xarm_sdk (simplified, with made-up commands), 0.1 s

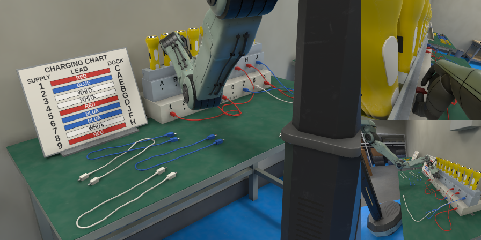R 623 -525 117, 36 -16 -92, -40 -92 1, 13, tips 22 34 128, 23 79 130, 8 53 87, -14 49 78. Base. Camera -285 631 599, 59 -70 -40, -78 -62 -7
arm.set_servo_cartesian([623.0, -524.7, 117.3, 179.6, -23.0, -23.5])
arm.set_gripper_position(95)
arm.move_thumb(22.1, 34.0, 128.5)
arm.move_index(23.2, 78.6, 130.4)
arm.move_middle(8.2, 53.2, 87.1)
arm.move_ring(-13.7, 48.6, 78.5)
base.move(0.0, 0.0, 0.0)

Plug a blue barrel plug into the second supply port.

arm.set_servo_cartesian([623.0, -524.8, 117.4, 179.6, -23.0, -23.5])
arm.set_gripper_position(87)
arm.move_thumb(22.0, 33.8, 128.6)
arm.move_index(22.8, 79.0, 130.2)
arm.move_middle(8.1, 52.9, 88.5)
arm.move_ring(-13.8, 48.5, 78.9)
base.move(0.1, 0.0, 0.0)
